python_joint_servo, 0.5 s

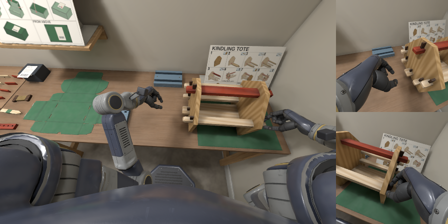R joints 95 25 -34 104 69 -104 -23, 343 -406 1052, 13 45 -88, 99 -1 14, 7, tips 15 31 125, 15 62 126, 6 44 74, -10 40 66, -21 39 59. L joints 104 -19 -100 128 16 -94 10, 405 57 1071, 0 -60 -80, -100 0 0, 8, tips 15 -30 124, 15 -63 125, 6 -44 74, -10 -40 66, -21 -39 59. Torso joints 690. Base. Head 4 60. Camera 97 4 1534, 50 3 -87, 6 -100 0
right.servo_j([1.663, 0.433, -0.599, 1.811, 1.210, -1.808, -0.410])
right.gripper.move(0.007)
right.move_thumb(0.015, 0.031, 0.125)
right.move_index(0.015, 0.062, 0.126)
right.move_middle(0.006, 0.044, 0.074)
right.move_ring(-0.010, 0.040, 0.066)
right.move_little(-0.021, 0.039, 0.059)
left.servo_j([1.810, -0.332, -1.743, 2.235, 0.287, -1.648, 0.180])
left.gripper.move(0.008)
left.move_thumb(0.015, -0.030, 0.124)
left.move_index(0.015, -0.063, 0.125)
left.move_middle(0.006, -0.044, 0.074)
left.move_ring(-0.010, -0.040, 0.066)
left.move_little(-0.021, -0.039, 0.059)
torso.move(0.690)
base.move(0.000, 0.000, 0.000)
head.move(0.061, 1.048)

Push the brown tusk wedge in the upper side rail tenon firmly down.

right.servo_j([1.661, 0.429, -0.604, 1.805, 1.199, -1.808, -0.412])
right.gripper.move(0.008)
right.move_thumb(0.015, 0.032, 0.125)
right.move_index(0.014, 0.064, 0.126)
left.servo_j([1.813, -0.335, -1.748, 2.234, 0.283, -1.649, 0.179])
left.move_thumb(0.015, -0.031, 0.124)
left.move_ring(-0.010, -0.040, 0.065)
head.move(0.058, 1.047)
